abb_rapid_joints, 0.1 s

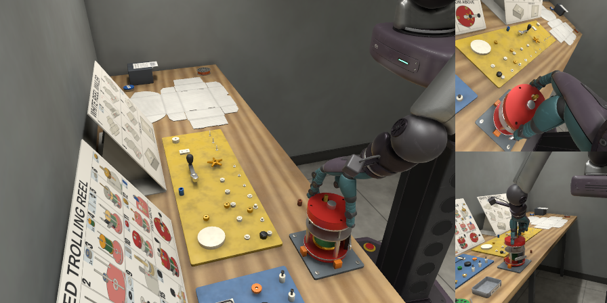R joints -83 69 -30 102 -3 36 137, 351 248 131, 8 2 -100, 38 -93 1, 89, tips 15 -5 125, 23 100 126, 6 98 125, -10 43 56, -22 41 51. Torso joints 878. Base. Camera 629 773 614, -11 -84 -53, -99 15 -3
MoveAbsJ [-82.9,69.1,-30.3,102.0,-2.7,36.3,136.8], vmax, fine, tool0;
g_MoveTo 89.4;
Set_thumb [15.0,-5.4,125.0];
Set_index [22.8,99.9,126.2];
Set_middle [6.2,98.2,125.4];
Set_ring [-9.7,42.8,55.8];
Set_little [-22.0,41.3,50.8];
Set_torso [877.9];
Set_base [0.0,0.0,0.0];

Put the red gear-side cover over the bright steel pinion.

MoveAbsJ [-82.6,70.6,-29.9,101.1,-2.4,35.7,137.1], vmax, fine, tool0;
g_MoveTo 74.2;
Set_thumb [15.3,11.0,127.3];
Set_index [21.7,95.3,127.3];
Set_middle [6.3,89.9,125.2];
Set_ring [-9.9,42.2,55.6];
Set_little [-21.6,41.3,50.8];
Set_base [0.0,-0.1,0.0];
